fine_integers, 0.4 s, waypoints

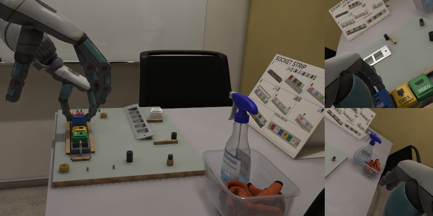R 614 -323 315, 0 0 -100, 100 0 0, 119, tips 21 -14 152, 30 130 154, 6 130 155. L 660 210 83, 1 -3 -100, -100 -1 -1, 39, tips 21 -26 153, 34 -85 155, 9 -86 154. Base. Camera 638 -946 487, 24 92 -31, 97 -24 5
61377,-32343,31469,-22211,-22206,7,11900,2127,-1361,15190,2994,12961,15359,574,13029,15450,65958,20967,8349,22270,-22024,428,3879,2078,-2610,15302,3379,-8475,15503,916,-8583,15405,0,0,0

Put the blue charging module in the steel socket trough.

61347,-32320,31491,-22212,-22208,9,11900,2125,-1353,15192,2996,12955,15362,572,13023,15453,65943,20965,7353,22312,-22057,431,2422,2378,-4310,15002,3271,-7548,15216,877,-7879,15199,37,19,5
